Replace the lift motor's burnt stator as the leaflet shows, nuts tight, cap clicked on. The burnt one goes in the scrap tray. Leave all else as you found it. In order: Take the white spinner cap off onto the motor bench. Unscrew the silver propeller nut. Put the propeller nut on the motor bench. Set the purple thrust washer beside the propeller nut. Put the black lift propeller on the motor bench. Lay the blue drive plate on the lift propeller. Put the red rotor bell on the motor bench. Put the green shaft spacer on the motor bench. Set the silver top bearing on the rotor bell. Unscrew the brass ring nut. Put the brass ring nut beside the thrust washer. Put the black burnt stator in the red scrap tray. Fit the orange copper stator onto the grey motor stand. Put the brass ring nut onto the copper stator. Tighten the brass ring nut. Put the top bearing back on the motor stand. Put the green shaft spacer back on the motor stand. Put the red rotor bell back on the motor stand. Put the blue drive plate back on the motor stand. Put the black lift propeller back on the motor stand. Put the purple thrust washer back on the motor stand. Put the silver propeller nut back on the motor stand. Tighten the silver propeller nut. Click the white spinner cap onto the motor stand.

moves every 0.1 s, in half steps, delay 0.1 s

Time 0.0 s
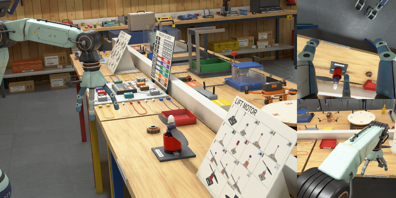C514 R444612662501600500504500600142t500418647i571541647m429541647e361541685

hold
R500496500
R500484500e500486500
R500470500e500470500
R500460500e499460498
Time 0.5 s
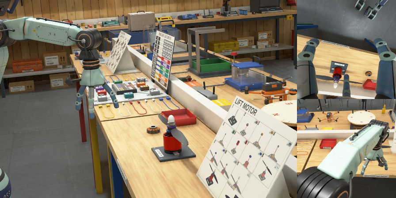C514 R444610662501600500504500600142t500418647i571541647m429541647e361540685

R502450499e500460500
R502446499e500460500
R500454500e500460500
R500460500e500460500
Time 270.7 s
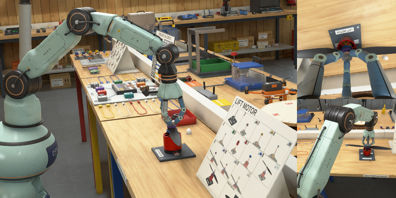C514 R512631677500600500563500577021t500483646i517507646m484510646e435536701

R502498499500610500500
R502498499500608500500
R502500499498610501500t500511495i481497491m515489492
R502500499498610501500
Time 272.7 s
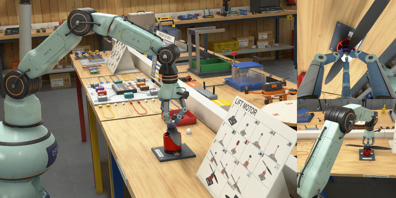C514 R513631677500600500400500505021t500483646i515509646m482509647e436536700

Rt500508496i486497493m516493492
R500500500500500500500t500506497i488498495m513494494
Rt500505498i491498496m510495496
R498498501500496500500t500502500i497499499m503498499
R498498501500492500500t500499500i501500500m499500500
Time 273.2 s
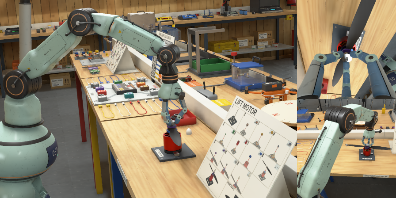C514 R513631677500600500400500509021t500483646i515510646m482510647e436536700

R500500500500492500500t500497500i502502500m497501500
R500500500500486500500t500496500i503502500m497502500
R501500502500450500500t500497500
R501500502500412500500i503501500
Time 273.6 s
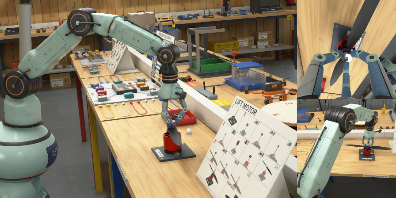C514 R513631677500600500400500496028t500479646i518511646m479511647e436536700

R500500500500394500500t500498500i502501500
R500500500502390499500i502501500m500501499
R500500500502392499500t500498500
R498500501500392500500
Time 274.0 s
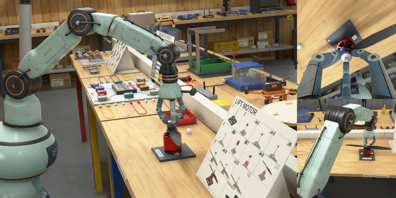C514 R513631677500600500432500426032t500477646i520512646m478512647e436536701

R498500501500392500500
R500500500502392499500
R500500500502390499500m501500500
R500500500500392500500
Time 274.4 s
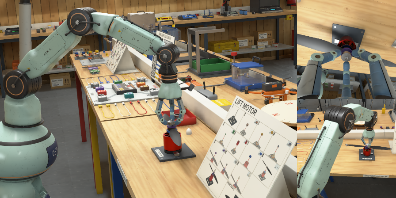C514 R513631677500600500498500400033t500476646i521512646m478512646e435536701

R500500500500390500500
R500500500500390500500
R500500500501392502500
R500500500501390502500
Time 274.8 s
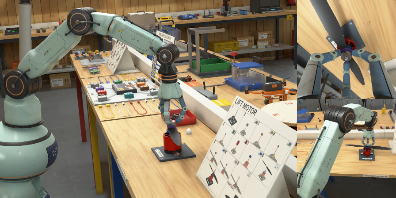C514 R513631677500600500572500431032t500476646i521512646m479512646e435536701

R500500500500390500500
R497500499502392499500
R499500498502392499500
R500500500500390500500
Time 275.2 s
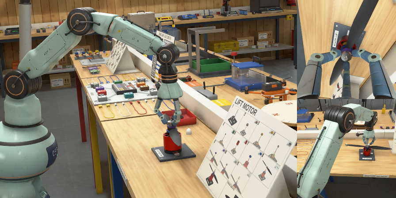C514 R512631677500600500599500517032t500476646i521512646m479512646e435536700

R500500500500392500500
R500500500500392500500
R501500497500392500500
R502500499500392500500
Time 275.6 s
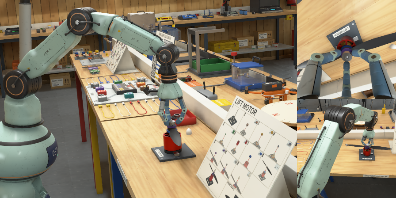C514 R512631677500600500554500584032t500476646i521512646m479512646e435536700

R500500500500390500500
R500500500500392500500
R500500500500390500500
R500500500500390500500
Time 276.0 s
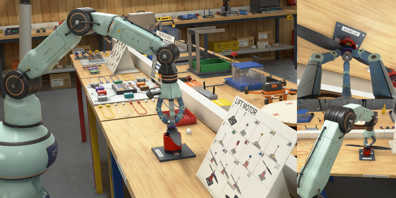C514 R513631677500600500475500597032t500476646i521512646m479512646e435536700

R500500500500390500500
R502500499500400500500
R502500499500436500500
R500500500500478500500
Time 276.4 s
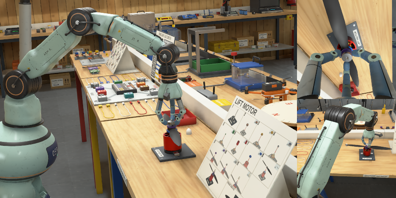C514 R513631677500600500418500557032t500476646i521512646m479512646e436536700

hold
hold
R500500500500502500500t500504500i496497500m503498500
R500500500500504500500
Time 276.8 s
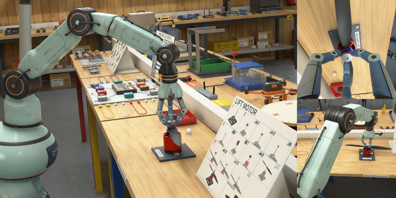C514 R513631677500600500413500549032t500476646i521512646m479512646e436536701

R501500502500506500500t500504500m504498500
R500500500500506500500t500504500i496498500m499500500
R500500500500506500500t500504500i499500500
R500502500500512500500t500504501
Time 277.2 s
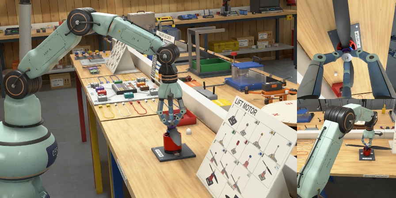C514 R513631677500600500415500553025t500481646i518510647m480512647e436536701

R500502500500548500500t500501499i496498498m503498499
R500500500500588500500t500504498i490495496m509495497
R498500501500606500500t500508495i486492493m513493494
R498500501500610500500t500511495i484493492m514492493
